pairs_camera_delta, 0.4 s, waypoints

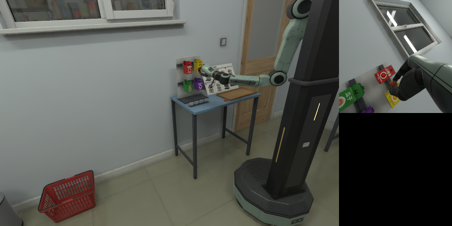R 271 -353 1457, -24 -6 97, -59 -78 -20, 6, tips 20 39 148, 21 74 150, 8 54 76, -13 52 67. Base. Camera 622, -8 -90 -43

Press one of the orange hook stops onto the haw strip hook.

position x=-44 y=-47 z=-11 rotation rx=+16.0 ry=-5.4 rz=+6.5 grip=-6 thumb thumb_x=+2 thumb_y=+15 thumb_z=-4 index index_x=+3 index_y=-15 index_z=-5 middle middle_x=+0 middle_y=+0 middle_z=+0 ring ring_x=+0 ring_y=-1 ring_z=+0
